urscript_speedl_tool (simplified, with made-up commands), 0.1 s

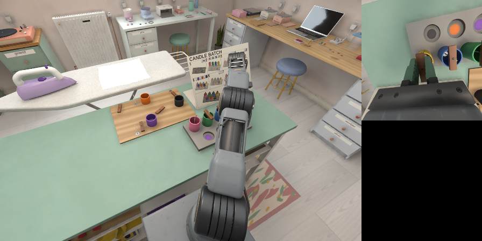R 290 552 649, 17 92 -34, -90 0 -44, 17. Base. Head -26 48. Camera 687, 0 74 67, 100 0 0

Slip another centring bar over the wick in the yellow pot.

speedl(in_tool([0.004, 0.003, 0.015, 0.00, 0.00, 0.00]), a=5)
rq_move(232)
set_base([0.000, 0.000, 0.00])
set_head([0.00, 0.00])
